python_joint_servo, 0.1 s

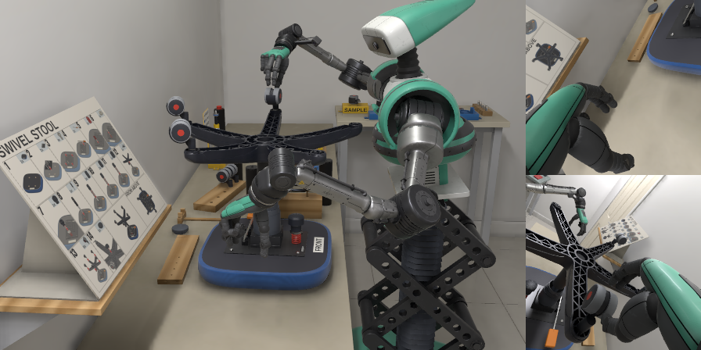R joints 93 71 -56 112 128 -65 -30, 431 -148 484, 13 36 -92, 26 89 38, 46, tips 13 25 123, 24 85 125, 7 87 127, -10 43 56, -22 42 51. L joints 17 57 28 83 79 -96 -49, 439 541 260, 1 0 -100, -82 57 0, 72, tips 15 -3 124, 24 -90 125, 7 -90 125, -10 -40 66, -21 -39 59. Torso joints 247. Base. Camera 295 1596 777, 10 -94 -32, -100 -10 -2
right.servo_j([1.617, 1.241, -0.970, 1.956, 2.241, -1.135, -0.518])
right.gripper.move(0.046)
right.move_thumb(0.013, 0.025, 0.123)
right.move_index(0.024, 0.085, 0.125)
right.move_middle(0.007, 0.087, 0.127)
right.move_ring(-0.010, 0.043, 0.056)
right.move_little(-0.022, 0.042, 0.051)
left.servo_j([0.297, 0.996, 0.492, 1.454, 1.370, -1.669, -0.857])
left.gripper.move(0.072)
left.move_thumb(0.015, -0.003, 0.124)
left.move_index(0.024, -0.090, 0.125)
left.move_middle(0.007, -0.090, 0.125)
left.move_ring(-0.010, -0.040, 0.066)
left.move_little(-0.021, -0.039, 0.059)
torso.move(0.247)
base.move(0.000, 0.000, 0.000)

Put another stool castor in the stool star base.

right.servo_j([1.709, 1.186, -0.934, 1.866, 2.253, -1.243, -0.460])
right.gripper.move(0.065)
right.move_thumb(0.014, 0.008, 0.124)
right.move_index(0.024, 0.094, 0.125)
right.move_middle(0.006, 0.095, 0.126)
right.move_ring(-0.010, 0.042, 0.060)
right.move_little(-0.022, 0.041, 0.055)
left.servo_j([0.299, 0.997, 0.488, 1.450, 1.370, -1.668, -0.858])
left.move_middle(0.007, -0.091, 0.125)
left.move_ring(-0.010, -0.040, 0.065)
left.move_little(-0.022, -0.039, 0.059)
